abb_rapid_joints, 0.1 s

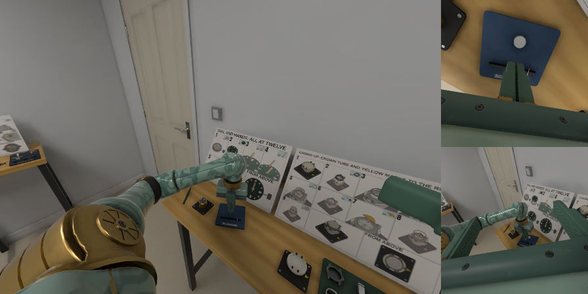R joints 83 32 -42 142 -134 64 26, 334 30 1330, 31 95 -7, 95 -31 -2, 110. L joints 38 58 -29 108 114 -131 119, 431 377 931, 0 0 -100, 65 -76 0, 1. Torso joints 339. Base. Camera 124 71 1408, 57 70 -43, 77 -64 0
T_ROB_R: MoveAbsJ [82.9,32.1,-41.5,141.8,-134.1,63.5,26.0], vmax, fine, tool0;
T_ROB_R: g_MoveTo 110.0;
T_ROB_L: MoveAbsJ [38.0,58.4,-28.6,108.2,113.7,-131.0,119.2], vmax, fine, tool0;
T_ROB_L: g_MoveTo 1.1;
Set_torso [339.1];
Set_base [0.0,0.0,0.0];

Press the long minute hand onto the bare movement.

T_ROB_R: MoveAbsJ [83.2,31.9,-41.5,141.8,-134.2,63.8,26.2], vmax, fine, tool0;
T_ROB_L: MoveAbsJ [33.8,61.1,-23.1,112.2,111.3,-129.8,114.3], vmax, fine, tool0;
T_ROB_L: g_MoveTo 4.9;
Set_torso [338.3];
